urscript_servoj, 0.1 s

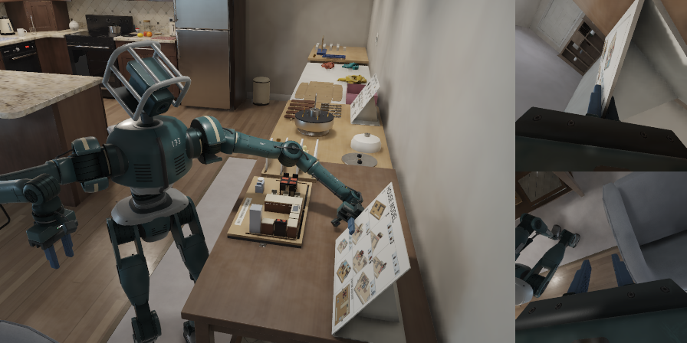R joints 109 81 -91 119 -78 104 3, 351 -358 188, 0 1 -100, 61 -79 -1, 39. L joints 69 62 -107 38 33 75 -91, 574 491 92, 72 -69 0, 60 63 -50, 3. Torso joints 371. Base. Camera 1286 -349 855, -75 48 -46, 53 85 1
servoj([1.8979, 1.4057, -1.5802, 2.0836, -1.3596, 1.8124, 0.0483]) # right
rq_move(165) # right
servoj([1.2015, 1.0823, -1.8684, 0.6712, 0.5703, 1.3009, -1.5879]) # left
rq_move(248) # left
set_torso([0.371])
set_base([0.000, 0.000, 0.0000])

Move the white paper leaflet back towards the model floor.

servoj([1.1932, 1.0739, -1.8657, 0.6553, 0.5709, 1.3171, -1.5970]) # left
rq_move(187) # left
set_base([0.000, 0.000, 0.0002])
